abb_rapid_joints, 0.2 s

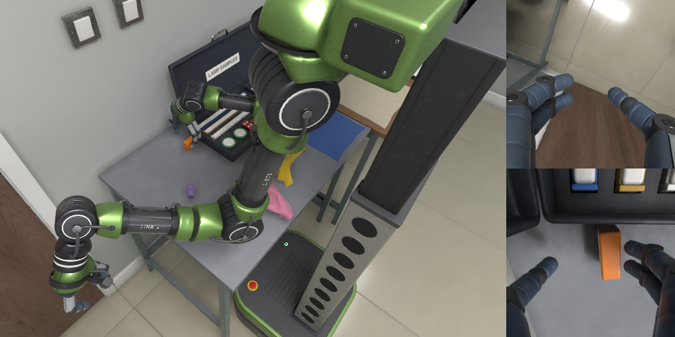R joints -29 20 71 -18 -54 -150, 600 32 847, 1 1 -100, -100 -9 -1, 72, tips 0 -45 146, 12 44 147, -12 44 147. L joints 53 6 109 -33 -91 -131, 303 609 959, 0 0 -100, -34 94 0, 37, tips 0 28 146, 12 -26 147, -12 -26 147. Torso joints 698. Base. Camera -123 614 1761, 36 -52 -77, -78 -62 5
T_ROB_R: MoveAbsJ [-28.6,20.1,71.1,-18.3,-54.3,-150.5], vmax, fine, tool0;
T_ROB_R: g_MoveTo 71.8;
T_ROB_R: Set_thumb [0.0,-45.1,145.6];
T_ROB_R: Set_index [11.5,43.7,146.9];
T_ROB_R: Set_middle [-11.5,44.0,146.8];
T_ROB_L: MoveAbsJ [52.7,6.3,109.1,-32.6,-90.9,-131.0], vmax, fine, tool0;
T_ROB_L: g_MoveTo 36.8;
T_ROB_L: Set_thumb [0.0,27.5,145.6];
T_ROB_L: Set_index [11.5,-26.4,146.6];
T_ROB_L: Set_middle [-11.5,-26.4,146.7];
Set_torso [698.0];
Set_base [0.0,0.0,0.0];

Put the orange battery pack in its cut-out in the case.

T_ROB_R: MoveAbsJ [-29.7,16.8,74.7,-20.5,-52.6,-149.0], vmax, fine, tool0;
T_ROB_R: g_MoveTo 72.5;
T_ROB_R: Set_thumb [0.0,-45.4,145.6];
T_ROB_R: Set_index [11.5,44.4,146.7];
T_ROB_R: Set_middle [-11.5,44.3,146.7];
T_ROB_L: g_MoveTo 36.9;
T_ROB_L: Set_thumb [0.0,28.0,145.9];
T_ROB_L: Set_index [11.5,-25.9,146.5];
T_ROB_L: Set_middle [-11.5,-25.8,146.6];
